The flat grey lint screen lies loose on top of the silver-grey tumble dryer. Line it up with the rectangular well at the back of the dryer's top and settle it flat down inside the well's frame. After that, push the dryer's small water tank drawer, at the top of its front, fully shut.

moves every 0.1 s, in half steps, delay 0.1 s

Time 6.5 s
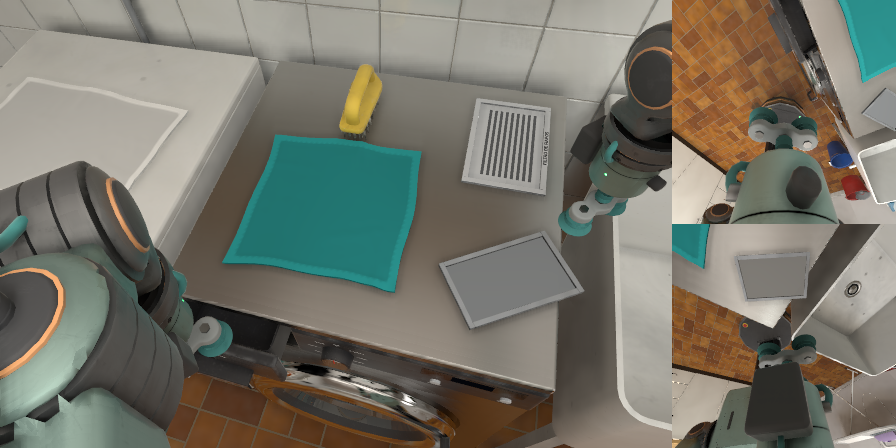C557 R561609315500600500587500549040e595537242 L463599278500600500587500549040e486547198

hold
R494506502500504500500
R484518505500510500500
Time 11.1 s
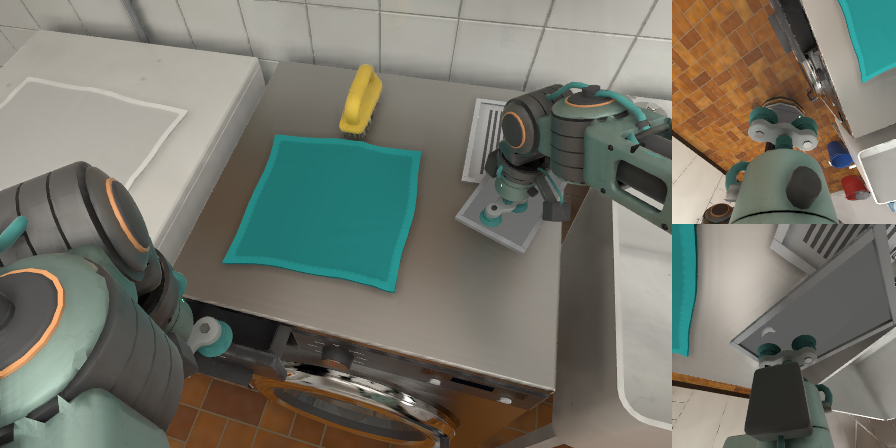C557 R553652346500600500586500551000e582572275 L463599278500600500587500549040e486547198

R518512551500464500500
R516514547502466500500
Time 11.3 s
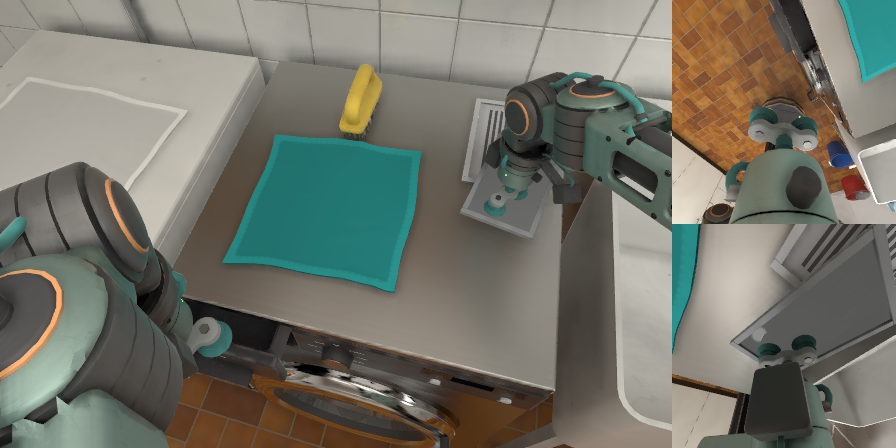C557 R556653353500600500576500565000e583580280 L463599278500600500587500549040e486547198

R512512534502474500500
R507508520502484500500
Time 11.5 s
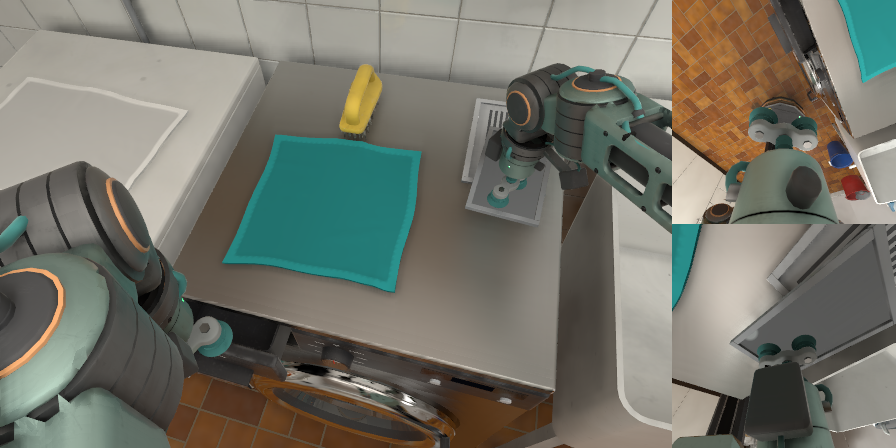C557 R557654357500600500570500571000e584583281 L463599278500600500587500549040e486548198

R504504508
R502500502500498500500
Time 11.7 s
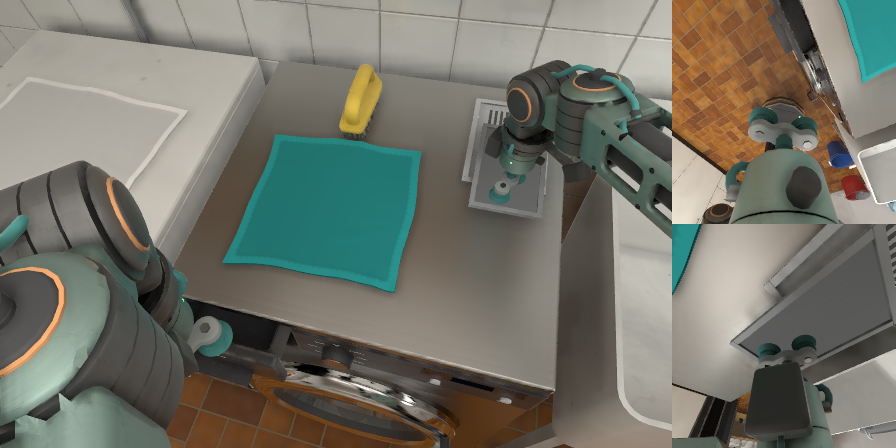C557 R558655359500600500565500576000e584587282 L463599278500600500587500549040e486548198

hold
hold
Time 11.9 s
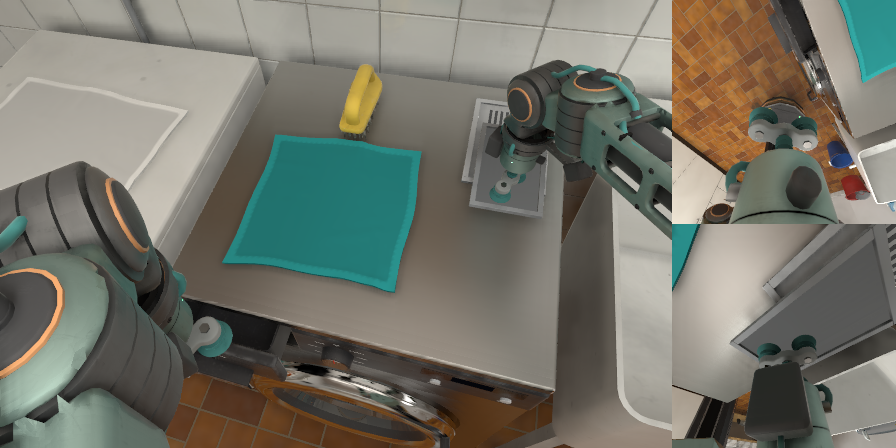C557 R558655359500600500564500577000e584587283 L463599278500600500587500549040e486548198

R501504512
R501508520
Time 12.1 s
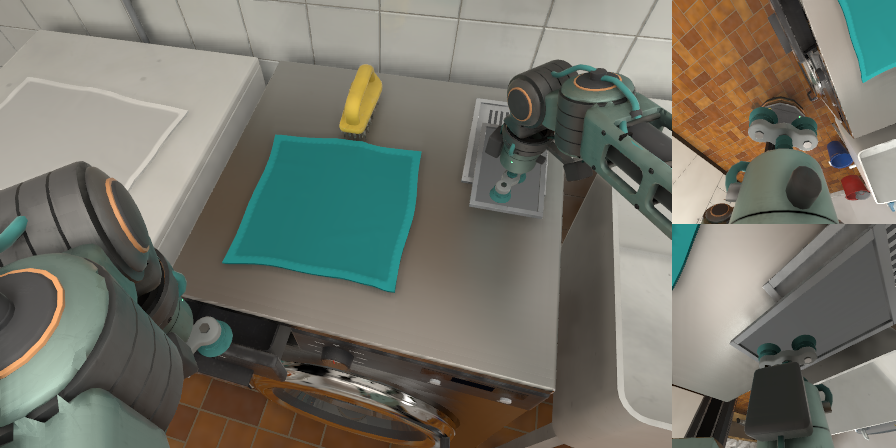C557 R558655360500600500564500576000e584589283 L463599278500600500587500549040e486548198

R501518520
R501524512
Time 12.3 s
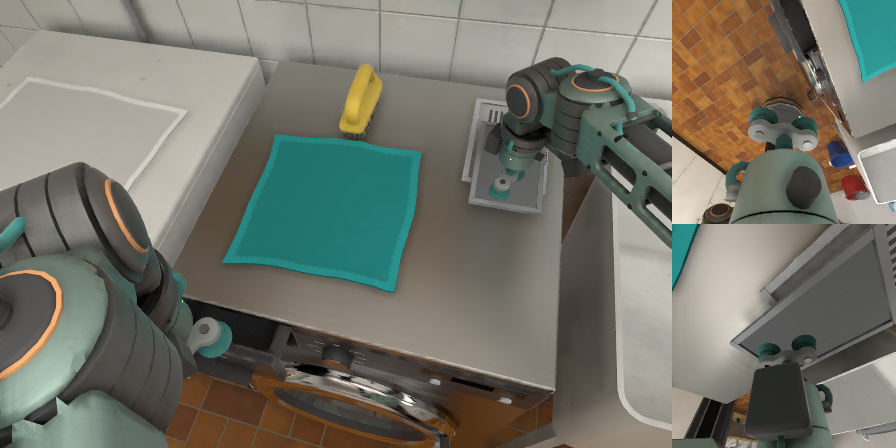C557 R558657362500600500564500576000e585591284 L463599278500600500587500549040e486548198

R500524504
R500520502
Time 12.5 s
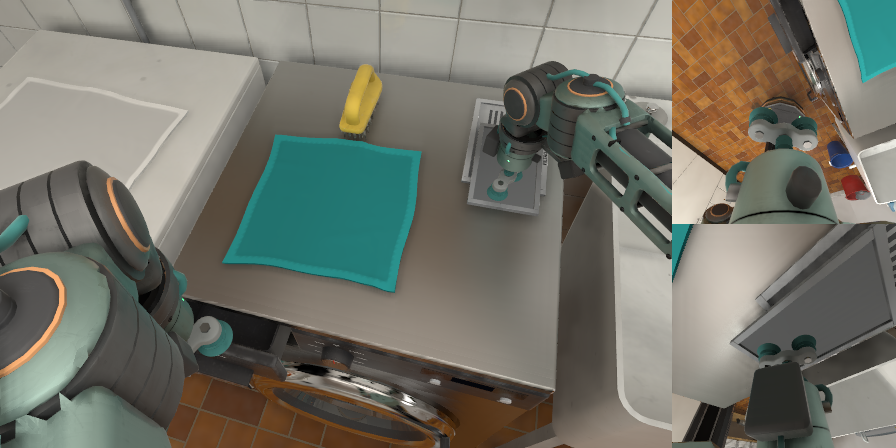C557 R558660363500600500565500576000e585595285 L463599278500600500587500549040e486548198

R500518500
R500514500
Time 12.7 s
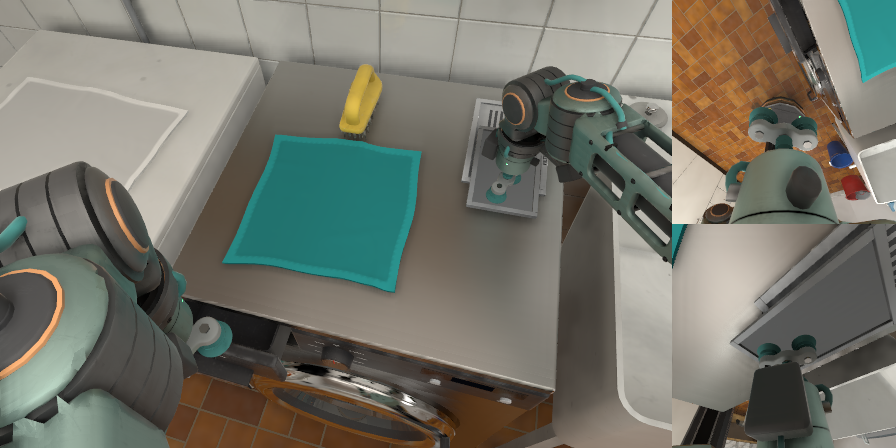C557 R558662363500600500565500576000e585597286 L463599278500600500587500549040e486548198

R500510500
R500508500500502500530
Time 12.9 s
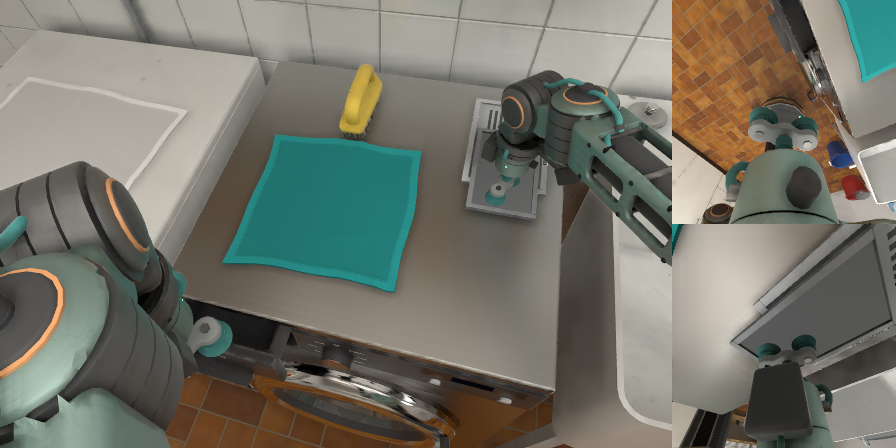C557 R558662363500600500564500576000e585597286 L463599278500600500587500549040e486547198

hold
hold
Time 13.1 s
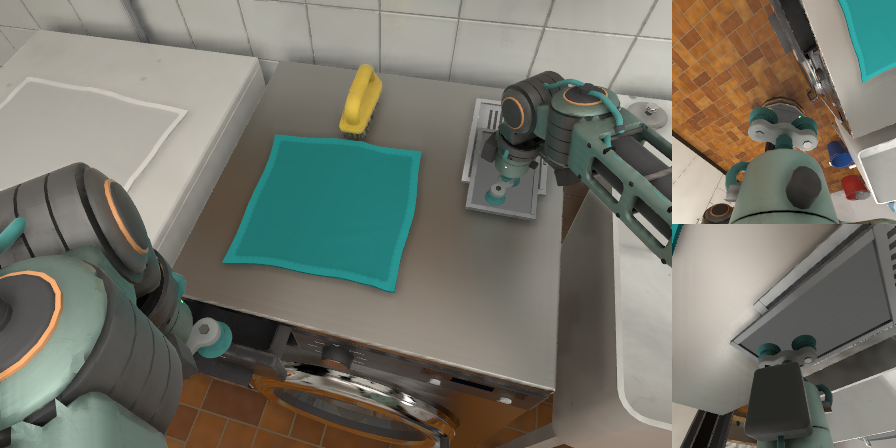C557 R558662363500600501565500576000e585597286 L463599278500600500587500549040e486547198

hold
hold
